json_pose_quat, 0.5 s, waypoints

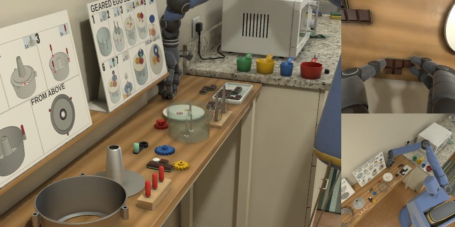R 773 161 22, 0 -1 -100, -42 91 -1, 61, tips 0 -42 174, 15 41 175, -15 42 174. Base. Camera -508 1444 638, 66 -66 -36, -71 -71 0
{"arm": {"position": [0.773, 0.161, 0.022], "rotation": [0.002, 0.217, -0.976, 0.003], "gripper": 0.061, "thumb": [0.000, -0.042, 0.174], "index": [0.015, 0.041, 0.175], "middle": [-0.015, 0.042, 0.174]}, "base": [0.000, 0.000, 0.000]}

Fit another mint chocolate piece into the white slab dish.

{"arm": {"position": [0.762, 0.158, 0.022], "gripper": 0.059, "thumb": [0.000, -0.041, 0.173], "index": [0.015, 0.041, 0.174], "middle": [-0.015, 0.041, 0.174]}}
